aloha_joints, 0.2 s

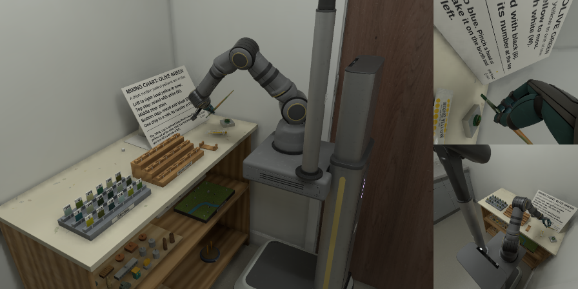R joints -29 37 -27 107 112 -50 -97, 499 -132 912, -25 -64 -73, 81 -55 20, 4, tips 13 31 105, 18 47 106, 4 48 105. Torso joints 535. Base. Camera -331 1160 1535, 47 -75 -46, -86 -52 -3
[-0.500, 0.645, -0.472, 1.866, 1.954, -0.868, -1.684, 0.05, 0.013, 0.031, 0.105, 0.018, 0.047, 0.106, 0.004, 0.048, 0.105, 0.535, 0.000, 0.000, 0.000]

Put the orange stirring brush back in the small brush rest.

[-0.491, 0.666, -0.421, 1.787, 2.115, -0.947, -1.607, 0.00, 0.015, 0.040, 0.102, 0.017, 0.040, 0.104, 0.004, 0.046, 0.104, 0.535, 0.000, 0.000, 0.000]
